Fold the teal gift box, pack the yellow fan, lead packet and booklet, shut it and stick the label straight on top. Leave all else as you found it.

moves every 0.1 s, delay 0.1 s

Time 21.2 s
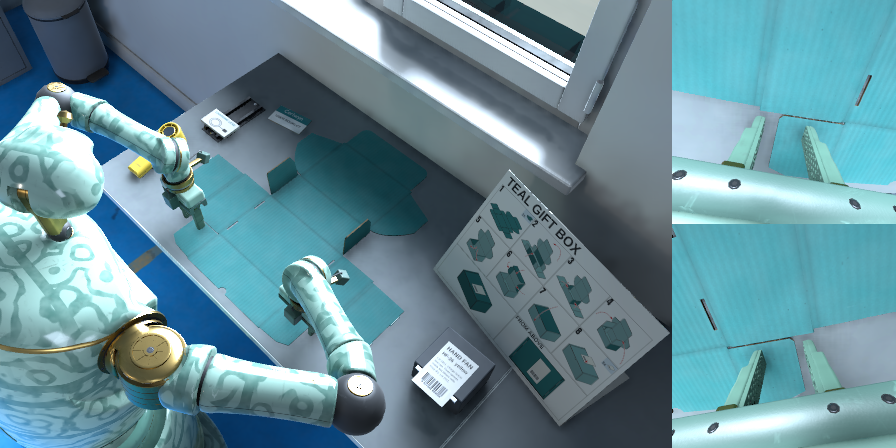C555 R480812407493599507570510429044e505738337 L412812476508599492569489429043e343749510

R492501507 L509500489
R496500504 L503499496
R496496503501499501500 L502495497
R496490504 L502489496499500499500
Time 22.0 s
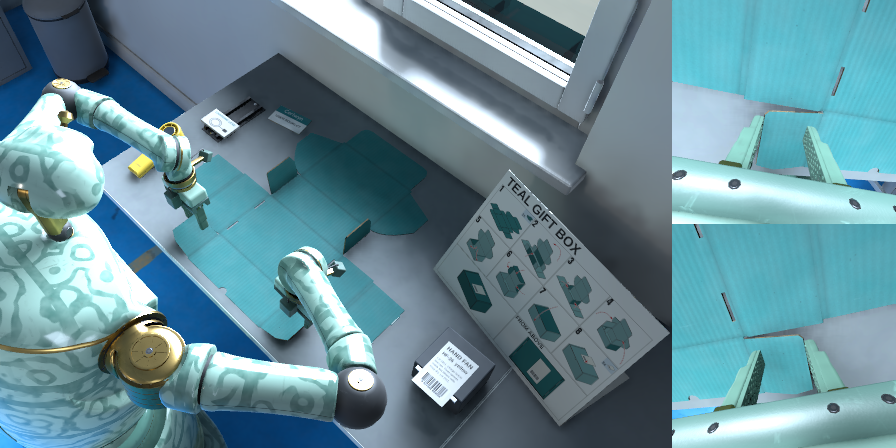C555 R478806410491599509569513429047e505735338 L415805472510599491570487430046e346746510

R481472518515500515500 L517472481485500486500
R477476522517500516500 L520476478484501485500
R474484525516500516500 L522484474484501486500
R473493527513500514500 L524492473486500488500
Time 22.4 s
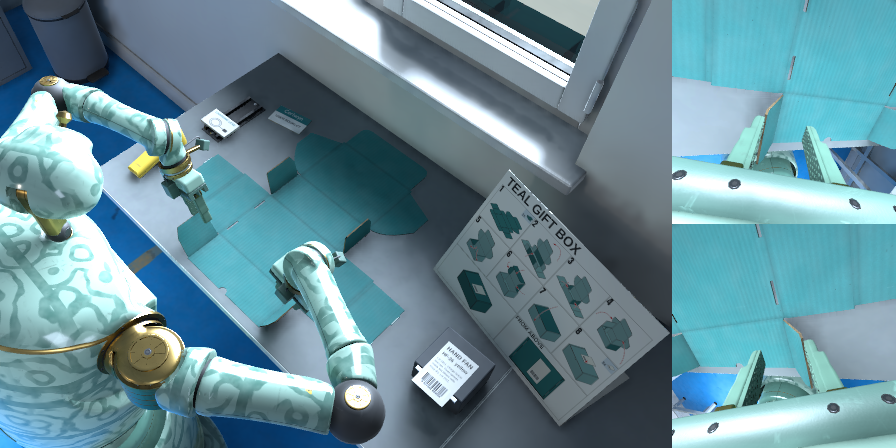C555 R471793416474593527565537434045e504734332 L422793466527593474565462434044e342745511

R473505526509500510500e502511516 L524503472490500492500
R475515525 L523513473494500496500
R480524520500500500500 L519524478498500500500
R485526514498500497500 L514526484502500502500
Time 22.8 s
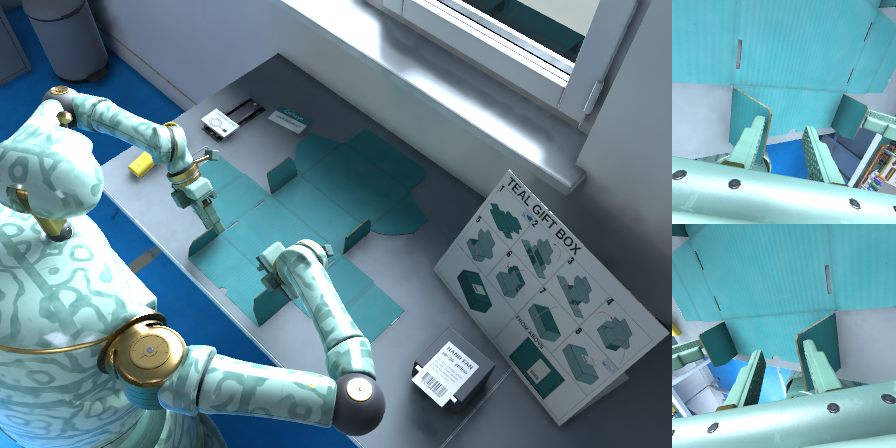C555 R461794426463585537559553439045e505738338 L432793455537585462559447439044e347752509

R489526509 L509526489
R493524506 L506524493501499501500
R496518504500500500500 L503518496
R499508502500500500516 L501509499501500500517
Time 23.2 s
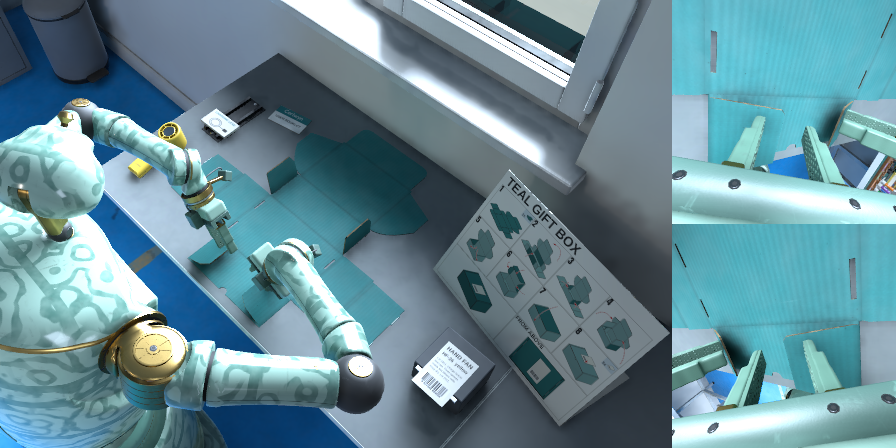C555 R456805431465587536561550438044e505743347 L437804451535586464560450438043e354758506

R508485501498500498500 L501485508502500502500
R520465500495500495500 L501463519504500504500
R536451499494500493500 L501451535507500506500
R549452494492500492500 L496453549509501508500
